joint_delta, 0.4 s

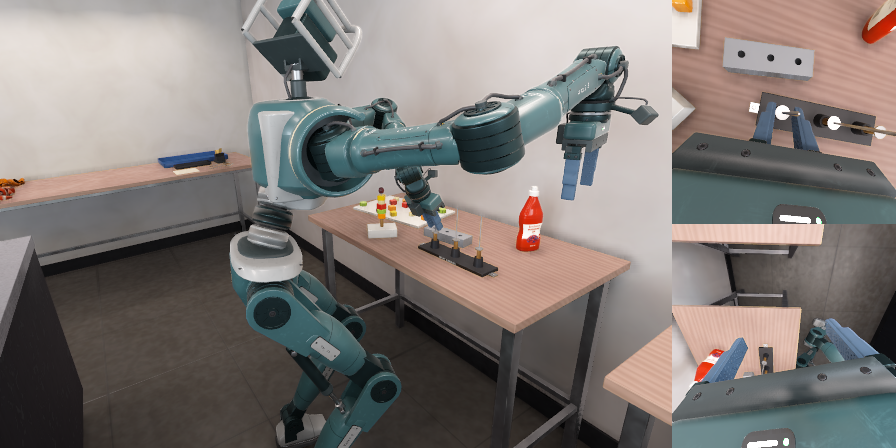R joints 108 64 -91 86 97 -106 83, 468 -408 306, 0 0 -100, -87 -50 0, 110. L joints 96 11 -119 113 -123 78 126, 425 36 86, 48 13 -87, 26 -96 0, 24. Torso joints 311. Base. Camera -161 -979 518, 24 91 -34, 96 -28 -6

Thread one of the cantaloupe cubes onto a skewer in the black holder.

L515505514536514522515500 B500500500
